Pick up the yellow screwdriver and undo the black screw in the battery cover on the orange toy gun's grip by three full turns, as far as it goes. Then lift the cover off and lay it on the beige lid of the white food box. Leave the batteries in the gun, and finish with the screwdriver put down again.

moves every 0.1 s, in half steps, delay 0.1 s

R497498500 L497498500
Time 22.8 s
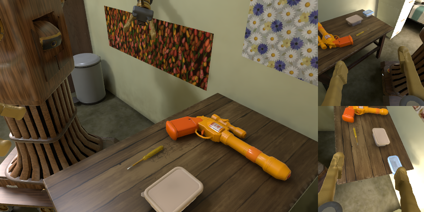C534 R433569332576562519529495404100e326576335 L481564475494547412404472492100e429489550

R497498500e506478479
Re495458475
Re485440473
Re482430473
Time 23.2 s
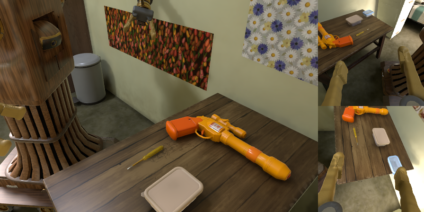C534 R433569332576562520529495404100e325575334 L481564475493547412404472492100e429489549

Re482426473
R501502502500500500460e488424471 L497500497498500501460
R509508508500498500460e503436466 L499504493497498505460
R524518519502494499460e521452459 L503508482493494511460
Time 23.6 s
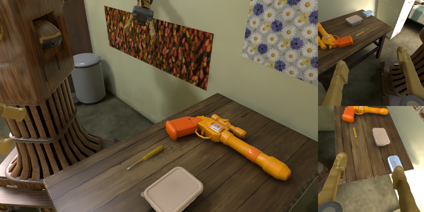C534 R433569332576562519529495404081e320565333 L481564474493546412404472493090e429489549

R542530535502490499471 L510516468490490519460
R561544548503484497500 L515522453486486527469
R580554561503482497500 L522530442483482535500
R591564567504478499500 L524534433479480541500
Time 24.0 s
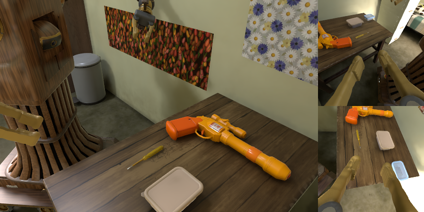C534 R441575338575561525534496406042e322560329 L483567469493540409409461490030e433492548

R596568574504478499500 L526538428478480545500
R598570577503476500500 L526538428478478545500
R598570577502476499500 L528538427476478543500
R601570577503476497500 L528538427476478543500
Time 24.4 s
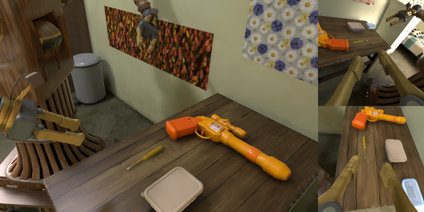C534 R457586349572560535546498411042e337555317 L487573458495528404422439486030e443502544

R600570575503478497500 L529538429475478545500
R600570575503478497500 L529538429476478546500
R596568576503476497500 L529538429476478546500
R593568576504478499500e725422509 L528538427478478545500
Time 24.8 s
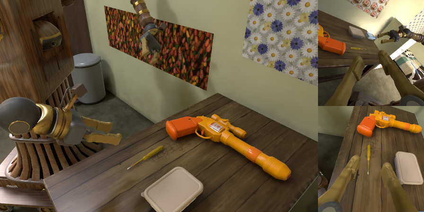C534 R475598363566558547559499419042e371541307 L493580445502513401444418488030e452517537

R593568571502480499500 L529538429478478545500
R589570569502486499500 L527538430478478545500
R582570567502490499500 L529538429478478545500
R571568560502494499500 L526538431478478542500
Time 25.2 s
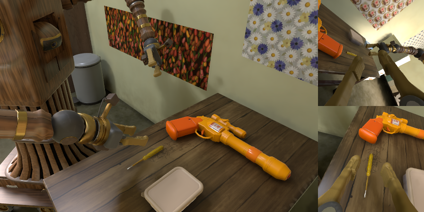C534 R489610373561558554566500425042e397538311 L498586433511503401468406494030e456530530

R558562550 L524534438478480539500
R545552538 L519528448481482534500
R532538528 L515520462487486524500
R521524519 L509514474491490518500
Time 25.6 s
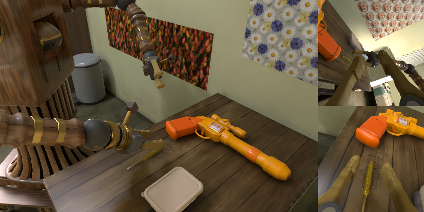C534 R497619379560558555567500426042e406545315 L501591425520496402485401501030e458538525

hold
hold
hold
hold
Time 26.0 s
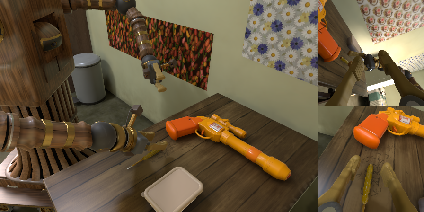C534 R500621381561557555567500426042e410548317 L503593422524495403491400503030e458542522

hold
hold
R495494504 L494498500
R495492504 L493496501
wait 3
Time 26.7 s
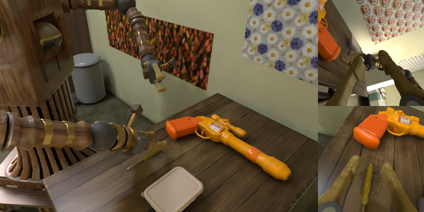C534 R500621381561557555567500426042e410547317 L502593422524495403491400503030e458542523

hold
R497498503
R498502504
R501506504
R504508505
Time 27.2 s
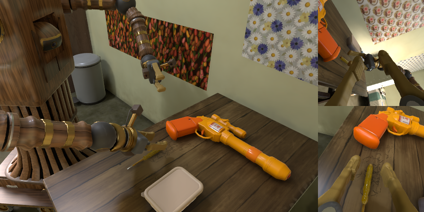C534 R500621381561557555567500426042e410547317 L502593422524495403491400503030e458542523

R505510506
R504510505
R504510505499502498500
R503510503
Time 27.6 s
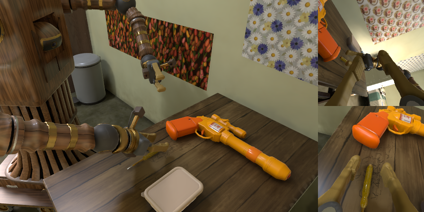C534 R501624381560558555567500426042e411550318 L502593422524495403491400503030e458542523

R503510503
R500512503
R498512504500500500500
R497512503
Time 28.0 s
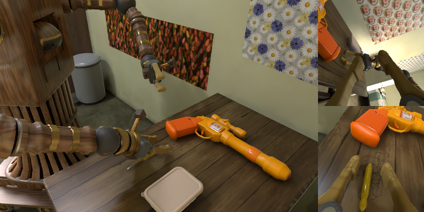C534 R502626381561557554567500425042e411552318 L502593422524495403491400503030e458542523

R497512503
R497512503
R497512503
R497496503
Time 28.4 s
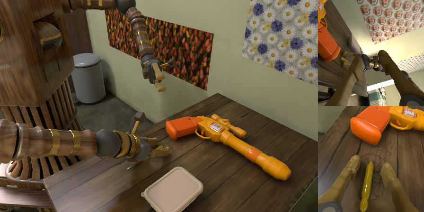C534 R502628381561557555567500425042e410555319 L502592422523495403491400503030e458542523

L497498500
hold
hold
hold
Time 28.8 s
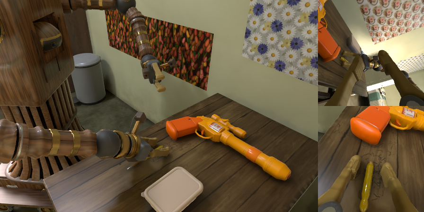C534 R502628381561557555567500425042e411555319 L502592422523495403491400503030e458542523

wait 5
R497496503500500500470
hold
hold
hold
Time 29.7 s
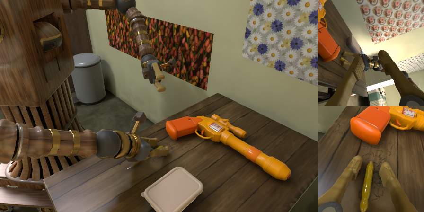C534 R502628381561557555567500425020e411555319 L502592422524495403491400503030e458542523

hold
R497496503499500498496
hold
hold
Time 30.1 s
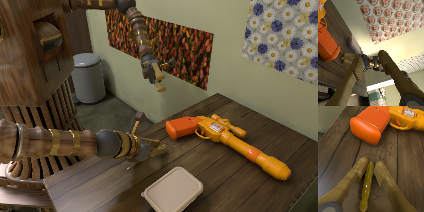C534 R502628381561557555567500425014e411555319 L502592422524495403491400503030e458542523

R497496503500500500500
hold
hold
hold
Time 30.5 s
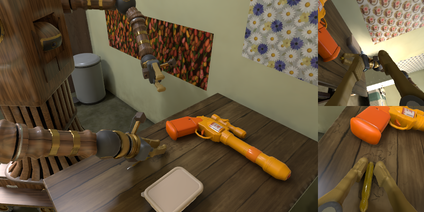C534 R502628381561557555567500425014e410555319 L502592422524495403491400503030e458542523

R497486505 L496498498
R497472505 L498498494
R498452504503500500500 L501498489
R501434504507502502500 L501498483
R508422509519506507500 L502496477
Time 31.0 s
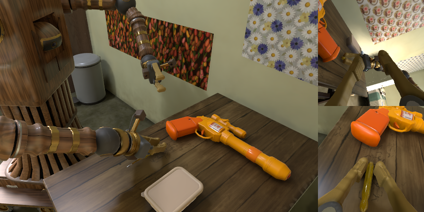C534 R502624381561557555567501425014e410551318 L502592421523495403491400503030e459542521

R514420514530510511500 L504496473
R522426520547516518500 L504496471
R528436524561520522500 L505496469
R535442526572522526500 L505496469
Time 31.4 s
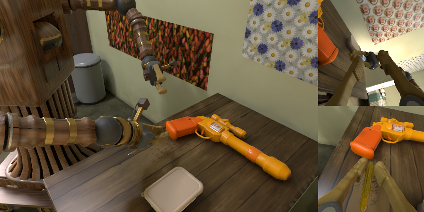C534 R504614383561552560563515423014e409550317 L503592418523495403491400503030e459543519

R538446526577524527500e509590532 L505496469
R538448526580524527500e509598539 L505496469
R539450525580526527500e507602546 L505496469
R539450522581526528500e511598551 L505496469
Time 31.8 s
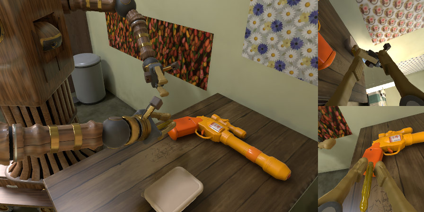C534 R510605387562536570548553430014e408561319 L505592413523495403491400503030e459544514

R541450521581526528500e514592557 L505496469
R541452521580526530500e516584560 L505496469
R541452521578526528500e519580563 L504496471
R537456519572524526500e517572561 L504498473
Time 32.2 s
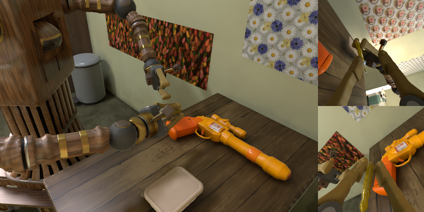C534 R517598391568515572528585456014e407575325 L506592407523495403491400503030e460545510

R533462517565522521500e517564561 L503498476
R524470513551518517500e517550551 L503498482
R516478510537512513500e516538544 L500496487
R508486504522508508500 L498498494
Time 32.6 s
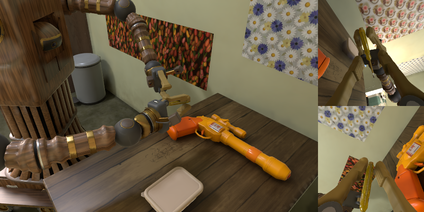C534 R523591394576498565511599490014e408586334 L508592403523495403491400503030e460546505

hold
hold
hold
hold
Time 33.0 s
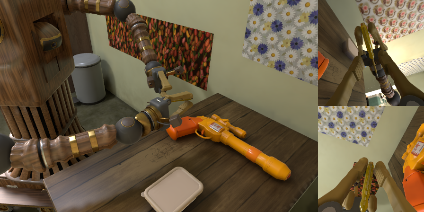C534 R524590394578495563509600497014e408588335 L508592402523495403491400503030e460546505

L498498491
L502496480
L505496462
L508496451500500497500
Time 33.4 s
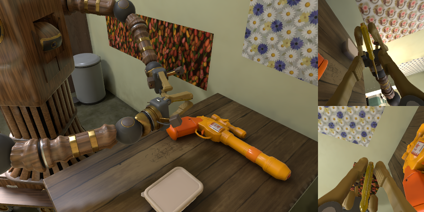C534 R524590394578495562509600497014e408588335 L508591400523495403491400503030e459547503

L508496451
L506496461
L501496476500498500500
hold
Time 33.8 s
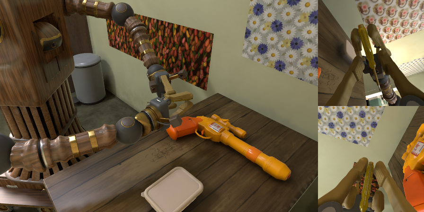C534 R524590394578495562509600497014e408588335 L510591393523495403490401503030e459548496

hold
L496498501
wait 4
L497500503
hold
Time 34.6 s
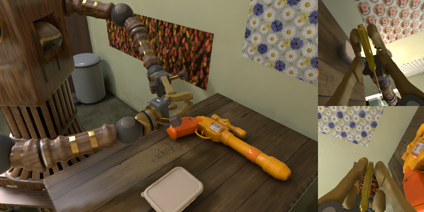C534 R524590394578495562509600497014e408588335 L510591392524495403490401503030e458549495

hold
hold
L494498502500500500470
hold
hold
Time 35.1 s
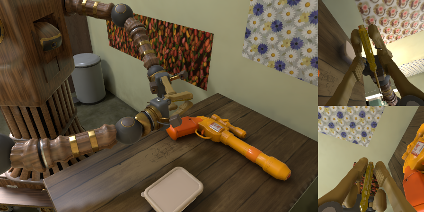C534 R524590394578495562509600497014e408588335 L511591392524495403490401503030e458549495

hold
hold
hold
hold
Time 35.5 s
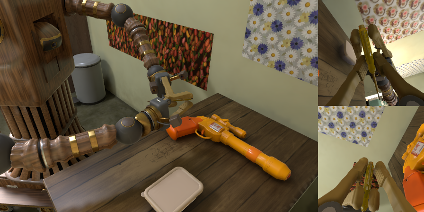C534 R524590394578495562509600497014e408588335 L511591392523495403490401503008e458549495

hold
R497496500500500500520
hold
hold
hold
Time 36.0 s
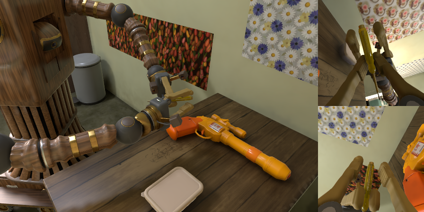C534 R524590394578495563509600497034e408587335 L511591392523495403490401503008e458549495

R497496497500500497500 L497496503500500497500
R496494493504500492500 L498496507504500492500
R497490484506500485500 L502496512507500484500
R498488473509498477500e509532542 L507496520511502473500
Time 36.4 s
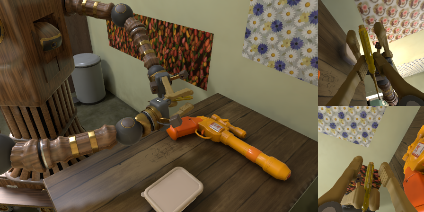C534 R524590394578493563511599497034e407588335 L511591392523495403488401502008e458549495

R503486469511494473496e523520540 L512494529515502462500
R508482472508486472500 L517492536518504453500
R515480490501476476500 L519492539520504446500
R522476508491466484500 L521492540523504444500
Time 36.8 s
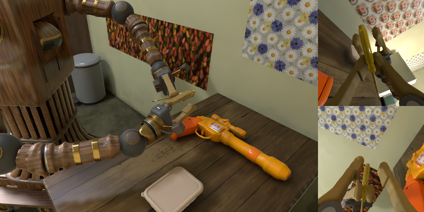C534 R525588389573480566525597503030e408592340 L514591396521498402468405495008e459547496

R525474523481458493500 L521492540524504441500
R526470531472454498500 L520492543524504441500
R524466535464454501500 L520494543524504441500
R520464536459456501500 L522492544524504441500
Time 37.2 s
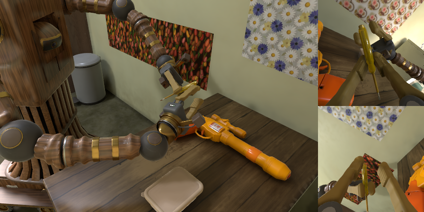C534 R530584393555483582530596500030e420584342 L518590402519504402440422485008e459543499

R514462532455460499500 L522492542524504441500
R510462531452462499500 L522492542524504441500
R503462529449466498500 L522492542524504441500
R497462531446470498500 L522492542525504443500
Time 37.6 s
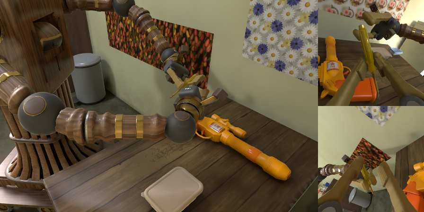C534 R533579398535504594532593484030e435569347 L522589409519511402417448478008e460540502

R491464533442476496500 L520492543525504443500
R488468539441480495500 L522492542525504443500
R482470544441486495500 L520494543524502441500
R478474552441490495500 L522492542524504441500
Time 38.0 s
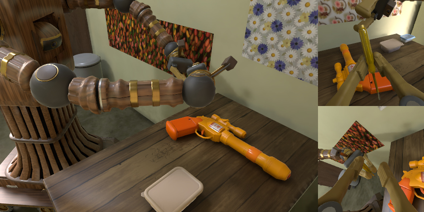C534 R534574403522533592537584461030e443554352 L526588415521517404405480475008e460536505

R475476555438496495500 L522492542524504441500
R471480556438500495500e516458523 L522492542524504441500e500508494
R471482553441506495500e513440518 L521494540522504445500
R473486549449508496500e515440524 L518494537520502449500
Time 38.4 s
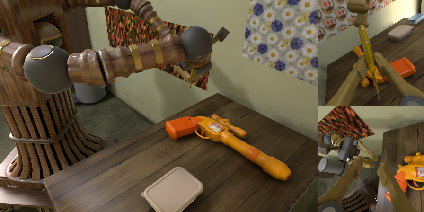C534 R531571412520561576540566436030e444545351 L531587422525522406404515477008e460534508

R475490539458510496500 L514494532516502457500
R479494528469508497500 L509494526513500468500
R484498519479506500500 L503496516509500479500
hold
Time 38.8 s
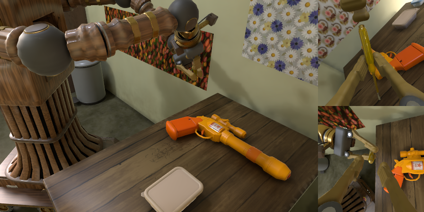C534 R528570418525577559538548421030e444534351 L534587426530524408410539481008e460532511

hold
R494498502
hold
hold
hold
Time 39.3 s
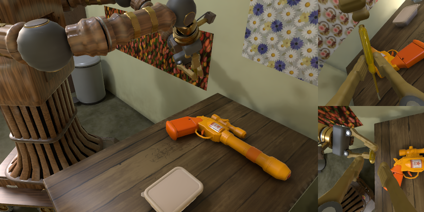C534 R527570419525578557537546419030e445533352 L534587427530524408411541482008e460532511

hold
hold
R494498500
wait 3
R498506504502498499500
R502514509504498499500
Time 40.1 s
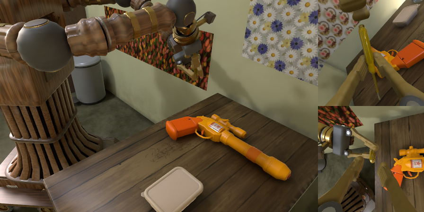C534 R527570419525578557537546420030e445533351 L534587427530524408411541481008e460532511

R507528518504496499500
R511536525504498499500
R510544531504498499500
R510544534
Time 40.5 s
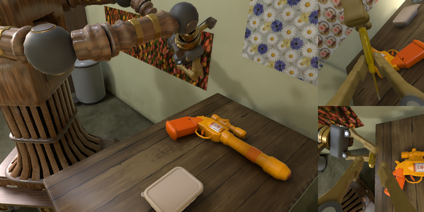C534 R529574421524577559539548421030e446536354 L534587427530524408411541481008e460532511

R507538530
R505528525
hold
R498508507
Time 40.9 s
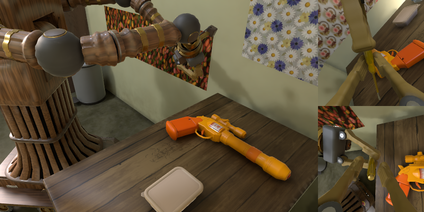C534 R531581426524576560539549422030e448539359 L534587427530524408411541481008e460532511

hold
R496498501499500498470
hold
hold
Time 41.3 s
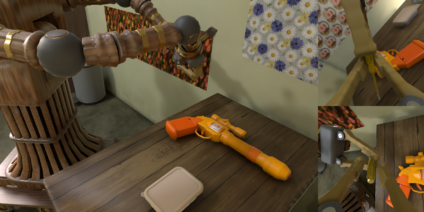C534 R531581427524576560539549422020e448540359 L534587427530524408411541481008e460532511

R494496500500500500500
R494498500 L494500502500500500500
hold
hold
hold
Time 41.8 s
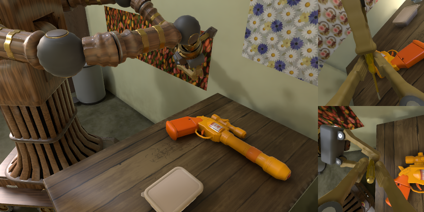C534 R531581427524576560539549422012e448540359 L534587427530524408411541482008e460532511

hold
R494496500
hold
R496496498
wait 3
L494498502500500500520
hold
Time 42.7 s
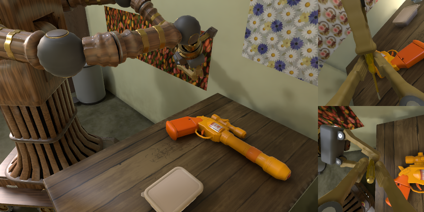C534 R531581427524576560539549422012e448540359 L534587427530524408410541482008e460532511

hold
hold
R495498497 L494496508
R496500493 L490494519
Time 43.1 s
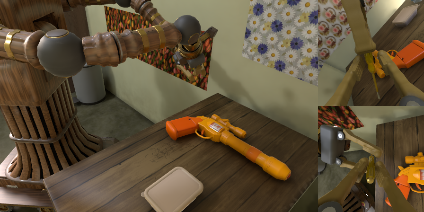C534 R532581426524576560539549422012e448540359 L534587427530525408410541482028e460532511

R497502484497506505500 L484490537
R498506473493516511500 L476484559
R494510465487534522500 L470478580
R488516458477554532500 L466472596
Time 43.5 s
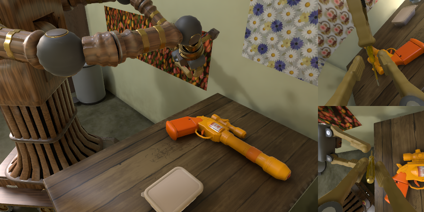C534 R532582424524578557534549419012e448539359 L532585432530524408410541482028e459530516

R482518457471572543500 L466472596
R478518456463588549500 L467476585
R474518457462600548500 L473482564
R470518455461610543500 L482488541
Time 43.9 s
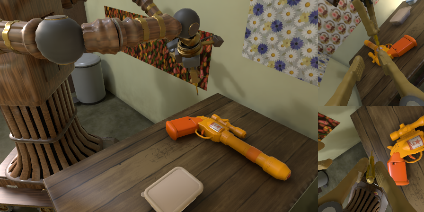C534 R530585417522591535489538408012e448533361 L528581447530524408411541481028e456524529

R470518455467614535500 L488492523
R471520459476614528500 L493496511
R473522465484606519500
R478522474492592512500
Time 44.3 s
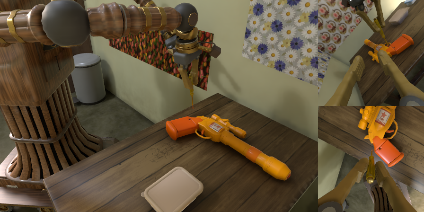C534 R526589410515599507432516428012e450527368 L526580451530524408410541482028e454522534

R483522483495570507500
R488520489498546504500
R492514494500526500500
hold
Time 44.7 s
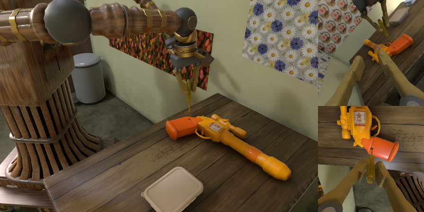C534 R525593408512599499409511459012e450527370 L526580451530524408410541482028e454522534

R494502500500506500500
hold
hold
hold
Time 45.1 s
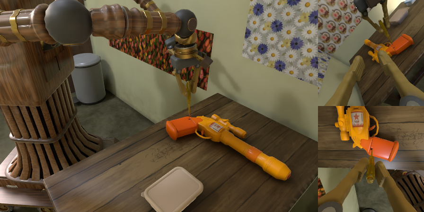C534 R525593407512599498408511462012e451527370 L526580451530524408410541482028e454522534

hold
hold
hold
L494498500
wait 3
